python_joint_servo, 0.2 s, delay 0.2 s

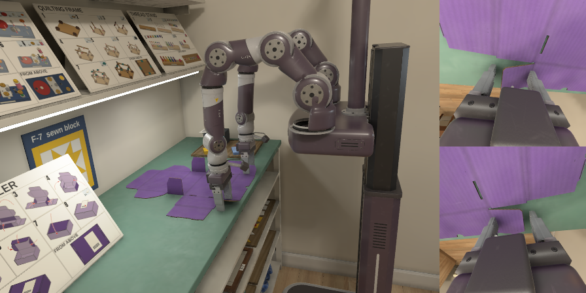R joints -11 36 49 91 34 8 -24, 356 -115 16, -5 8 -100, 1 -100 -8, 70. L joints 5 38 44 96 39 7 -44, 354 199 16, -5 -8 -100, 1 -100 8, 70. Torso joints 812. Base. Camera -45 1172 561, 36 -88 -31, -93 -36 -8
right.servo_j([-0.185, 0.621, 0.852, 1.581, 0.601, 0.147, -0.425])
right.gripper.move(0.070)
left.servo_j([0.091, 0.665, 0.766, 1.671, 0.677, 0.120, -0.763])
left.gripper.move(0.070)
torso.move(0.812)
base.move(0.000, 0.000, 0.000)

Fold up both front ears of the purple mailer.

right.servo_j([-0.221, 0.638, 0.820, 1.592, 0.593, 0.148, -0.389])
left.servo_j([0.049, 0.657, 0.775, 1.668, 0.700, 0.124, -0.744])
